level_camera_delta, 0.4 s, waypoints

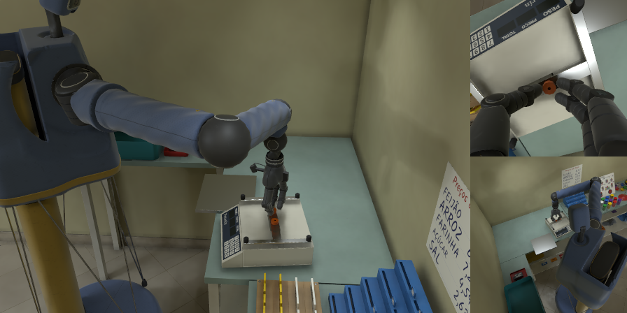R 125 915 1263, 1 100 0, 46 -1 89, 23, tips 0 -22 175, 15 23 178, -15 23 178. Base. Camera 1048, 0 49 87, 100 1 0

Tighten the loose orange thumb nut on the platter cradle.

R502501500499409500502t500498501i500500500m500500500 B500500500
